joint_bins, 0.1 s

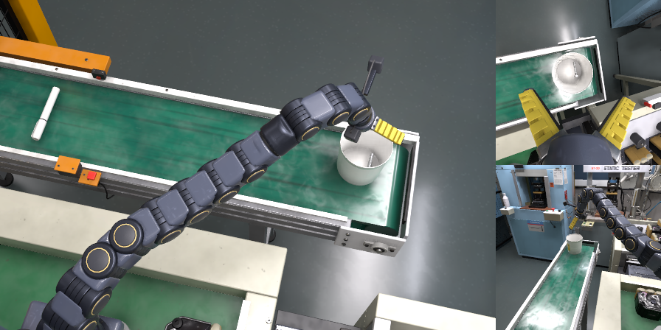R joints 25 26 11 -4 -2 32 -32, 484 -433 209, 30 -26 -92, -31 -94 17, 88. Camera -125 -337 1252, 42 9 -90, 22 -98 0

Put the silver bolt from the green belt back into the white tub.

done
